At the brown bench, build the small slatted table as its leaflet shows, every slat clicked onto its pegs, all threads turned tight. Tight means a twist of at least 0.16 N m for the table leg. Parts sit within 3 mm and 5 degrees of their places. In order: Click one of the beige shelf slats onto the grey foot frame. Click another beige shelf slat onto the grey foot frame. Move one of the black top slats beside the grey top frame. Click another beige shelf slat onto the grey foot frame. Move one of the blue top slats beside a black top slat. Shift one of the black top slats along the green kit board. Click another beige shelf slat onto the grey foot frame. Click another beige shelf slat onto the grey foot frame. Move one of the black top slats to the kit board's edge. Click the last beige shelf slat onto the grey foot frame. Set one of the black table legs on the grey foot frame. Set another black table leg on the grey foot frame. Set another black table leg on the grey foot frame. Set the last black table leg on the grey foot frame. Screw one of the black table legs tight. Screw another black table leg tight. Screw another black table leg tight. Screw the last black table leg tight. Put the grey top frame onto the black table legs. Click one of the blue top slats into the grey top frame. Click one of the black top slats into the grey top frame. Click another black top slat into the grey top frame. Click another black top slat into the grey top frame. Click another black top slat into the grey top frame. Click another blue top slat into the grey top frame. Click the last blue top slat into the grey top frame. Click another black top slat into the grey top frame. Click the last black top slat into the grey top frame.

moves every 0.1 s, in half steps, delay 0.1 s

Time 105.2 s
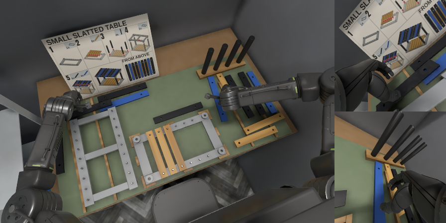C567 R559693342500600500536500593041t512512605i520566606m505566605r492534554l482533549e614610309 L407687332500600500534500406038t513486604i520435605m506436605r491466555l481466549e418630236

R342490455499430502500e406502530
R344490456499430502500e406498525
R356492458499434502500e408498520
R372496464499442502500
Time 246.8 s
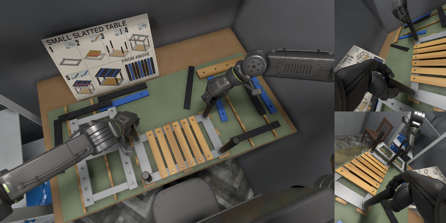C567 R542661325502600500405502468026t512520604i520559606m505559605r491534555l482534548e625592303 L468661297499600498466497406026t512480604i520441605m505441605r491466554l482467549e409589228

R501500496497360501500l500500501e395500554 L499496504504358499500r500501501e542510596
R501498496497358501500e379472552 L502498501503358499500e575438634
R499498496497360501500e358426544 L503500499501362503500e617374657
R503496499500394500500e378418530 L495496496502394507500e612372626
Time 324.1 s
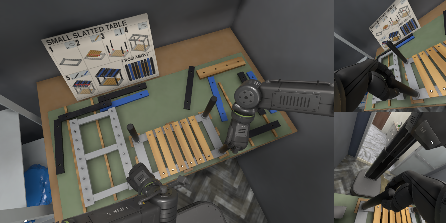C567 R557661284500600500483500401019t512520604i521552606m505552605r491533555l482533549e612584275 L481661258500600499562499421019t513480604i520448605m505448605r492466555l482467550e441574214

R498500499500638500500t503519494m499491496l501500498e620540459 L503498497501638498500t501480494l501499498e405576369
R500498500500642500500t504521493i498489496m499491496r500500498l501501498 L501498496503640499500t502480494i498511496m499510496r500500498l501500498e428564382
R500498500501638503500r500500498l500500498 L501498496503638499500t503481494r500500498l500500498e458536416
R500498500500620504500r500500498l500500498e577500454 L501498496503620499500r500500498l500500498
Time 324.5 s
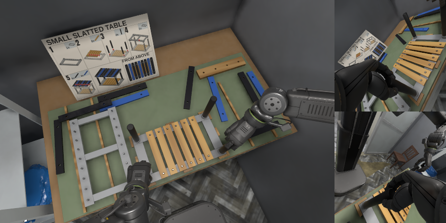C567 R556661284502600501419502441017t512521604i521551605m505551605r491533552l483533547e630588269 L481662258500600498490498401018t512478604i520448605m505447605r492466552l483467547e427583195

R501498498501600504500r500500498l500500498e559506462 L503498497503602497500
R503498499499586502500 L501498498503584497500r500500498l500500498e515456518
R503498499500582500500i497488496r500501498e524490481 L500498500503578499500e505502515
R501498496500588500500e523502483 L500498500502586501500
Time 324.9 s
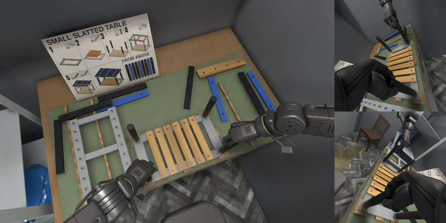C567 R556661285501600500400501495017t512522604i521552605m505552605r492533550l482533544e641587262 L482662258500600499436499423018t512478604i520448605m505448605r492466550l482467545e426579191

R500500496500594500500e528534482 L501498498501596498500r500499498l500499499
R501500498500608500500t504519494r500501499l500501499 L501498496499612497500
R502500501502624501500 L502498494499624497500
R502498501504636501500 L502496494499636497500
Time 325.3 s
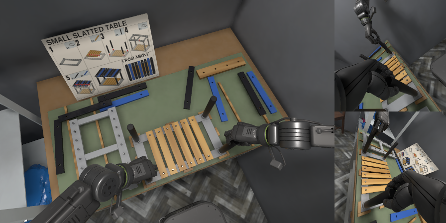C567 R557661285502600499412502548017t511522604i520552606m504553605r492535548l482534544e645590259 L481662258499600499405499468018t514478604i520447605m505448605r492466548l482466544e426587193

R502498501504642501500e442532543 L500496494499640497500t499481494r500499499l500499499e548528590
R501498498504638501500t505519494i498486495m500490496r500501499l500501499e416508561 L500498494499638497500e556506597
R498498495502628501500 L500498494499628497500
R500498496503612499500e352392567 L500496496500612500500e569458589
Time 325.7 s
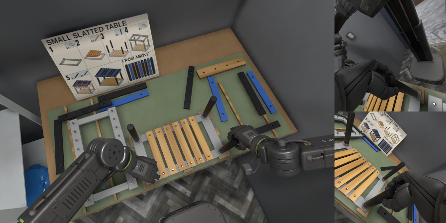C567 R557661285499600499471501596017t512522604i520552606m504552605r492535548l482535543e639595264 L482662258500600500410500543018t513478604i520447605m505448605r492465547l482465543e432593205

R501498498503576497500e374390547 L499496496500576500500
R504496499504542495500 L499496497499542502500
Lt498481494r499499500
hold
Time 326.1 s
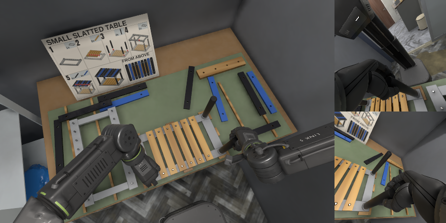C567 R557661285499600501513500599017t511522604i521551606m504552605r492536547l482535542e620582272 L482661257501600500435500576018t513478604i520448605m505448605r492465547l482465543e440588216

hold
hold
hold
L500496496
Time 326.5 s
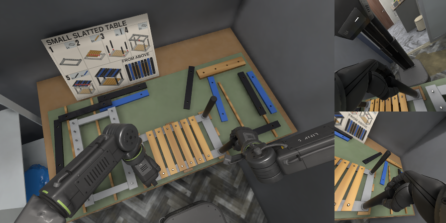C567 R557661285500600501514499599017t513522604i521551606m504552605r492536547l482535542e619581272 L482661257500600500436500577018t512478604i520448605m505448605r491464547l482465543e441587217

R501496496 L501496496
hold
hold
R500494496500498500500t503514496i497490496m500494497e498490499 L501494496500496500500t499486496i499508497m500507497
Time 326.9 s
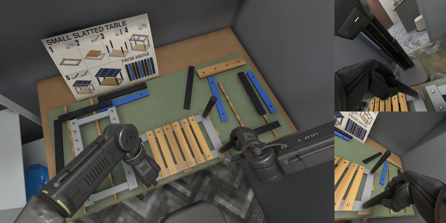C567 R557661285500600501514499599017t513522604i521551606m504552605r492536547l482535542e619581272 L482661257500600500436500577018t512478604i520448605m505448605r491464547l482465543e441587217

R500492496497494501500t501504499i499497499m500498499e497484497 L502492494502494501500t500496499i500502499m500502499
R500492496497492501500t500499500i500501500m500501500e501484496 L502492494502492501500t500501500i500499500m500499500
R500492496500484500500t500499500m500501500e510488495 L500492496502484501500t500501500i500499500m500499500
R500496496500450500500t500498500i500501500m500502500 L501496496500450500500t500501500i500498500m500498500e478494473
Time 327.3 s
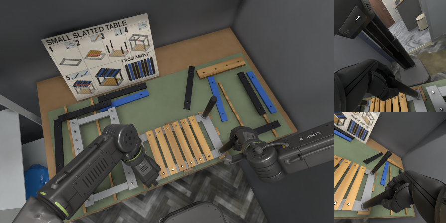C567 R557661285500600499511501599021t513520604i521553606m504553605r492536547l482535542e619579272 L482661257500600500433500575021t512480604i520447605m505447605r491464547l482465543e440587216

R499498496500408500500t500498500i500502500m500502500e590524465 L501498498500408500500t500501500i500497500m500497500
R499500496499378502500t500497500i500503500m500503500e629552445 L501500498500376500500t500502500e442504421
R500500494499364502500t500499500e635572434 L501498498501364498500
R503498497501362503500t500501500e608562437 L503498499501362498500t501499500i500498500m500497500r500502502l500501503e443506405
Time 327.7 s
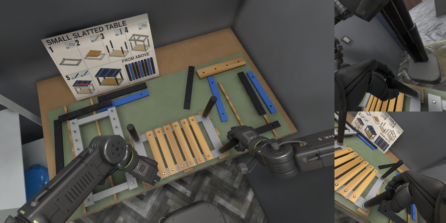C567 R556661284501600498462502592026t513518604i521556606m504557606r492536547l482535542e630581268 L482661257499600500406499534026t512482604i520444605m505444605r491464547l482465543e435586209

R503498499501364503500t500501500e570532455 L500498500501364498500i500498500r501503503e454496411
R500496500502378505500m500499499 L500498500501376498500t501498500r500501505l501502505
R497496501502394505500m500498499 L498498499503392497500m501499500l500500503
R497496503502408505500e493502506 L500498500503406499500r500500503l500500502e504442484
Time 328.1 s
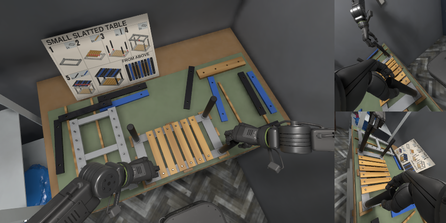C567 R557661284502600499409502541026t513519604i521557606m504558605r492536547l482535542e644588260 L482661258498600499408498460027t513481604i520442605m505441605r491466551l482467547e426585194

R499496502501416503500e490526509 L501498498501416498500l500500501e507450494
R501498498499418502500i500503499m500501500r500499502l500500501 L506498496499422497500r500500502l501500501e495492485
R501496496499420502500t500501500i499502499m501502500r500499503l500498504 L506496496501424498500r500500502e482542472
R498498493499420504500l500499503 L503498499503420499500l500500501
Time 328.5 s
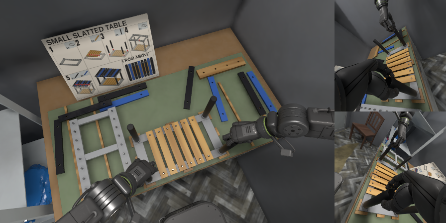C567 R557661285501600500400501494026t513519604i521558605m504557605r492535548l482535543e643589260 L482661257499600499437499422026t513480604i520442605m506441605r492466554l482467549e426578192

R498498493499404502500r500499505l501499505 L495498502502402501500r500500501
R498498493499384502500 L495498502504382499500
R501498496499368502500r500499504l501499503e410508552 L497496503504366499500e519546554
R501498498499362502500e394492557 L499496504504360500500e535520585
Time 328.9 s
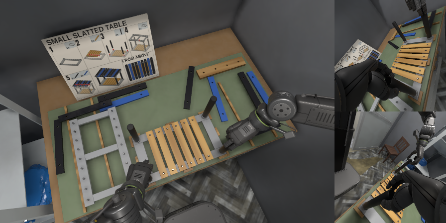C567 R557661284501600500419500442027t513519604i520559605m505558605r492534554l482533549e637594265 L481661257500600498488498401026t513480604i520442605m506441605r492466555l482467549e424588189

R501498498499358502500t499501500r500500501l500500501e378464553 L500498500502358501500e565466624
R499498496500362500500t499502500e365432544 L501500498500364500500e602404646
R501496496500398500500e389430530 L497498497501398504500e595396618
Rt499503500
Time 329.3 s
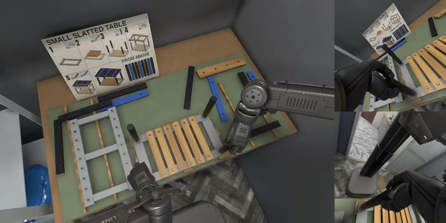C567 R556661284499600499484499401028t513518605i520559605m505558605r492534555l482533550e619590273 L482661258503600500562498421026t513480604i520442605m506441605r492466555l482467549e432586206

L494494493500476504500
R503498497503494497500t499503500
hold
hold
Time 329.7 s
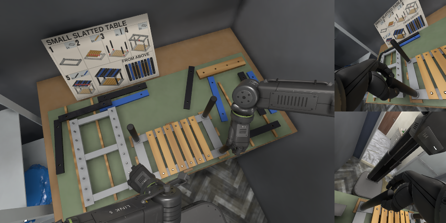C567 R557660284500600499500499400028t512518605i520559605m505558605r492534555l482533550e611584275 L481660258500600501575500433027t513480604i520442605m506441605r492466555l482467549e440577214

R501498498500500500500t500504499 L500500500
R501500496t500503499i500496500m500496500 L500500500499502502500t500495500i500505500m500505500l501501501e505494504
R501502496502504501500t500501499 L500502500499504502500e507490505
R500504496t500501500i500496500m500496500 L500504500t500501500i500505500m500505500e512484509
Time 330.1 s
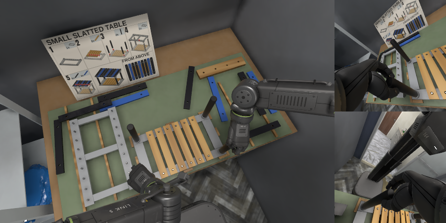C567 R557661284500600499500499400025t512519605i520557605m505556605r492534555l482533550e611584275 L481661258500600500574500433023t513479605i520444605m506444605r492466555l482467550e440577214

R499502497502506501500t500501500i500495500m500496500 L498504499500506500500t500501500i500505500m500505500e512482507
R499502497500506500500t501500500m500496500 L498502499500506500500t500495499i500501499m500501499e508484503
R500500500500506500500i500495500m500496500 L499500497500506500500t501486497i499503499m499503498r500500499l500499498e503490499
R501500498500526500500i499500500m500498500 L501500498500526500500t502478494i498506498m499506497r500500497l500500498e490494486
